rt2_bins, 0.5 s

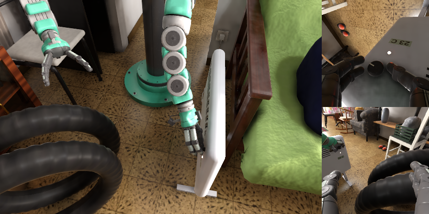R 714 -298 722, 79 48 -38, 55 -83 11, 126, tips 0 -75 146, 12 74 147, -12 74 147. L 901 167 533, 63 33 -70, -77 40 -51, 41, tips 0 29 145, 12 -28 147, -12 -28 146. Camera 1280 31 1220, -64 0 -77, 0 100 0

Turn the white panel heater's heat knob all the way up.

0 128 127 128 128 128 128 0 128 128 128 128 128 128 128 128 128 128 126 127 116 85 130 190 128 127 128 128 130 128 128 129 128
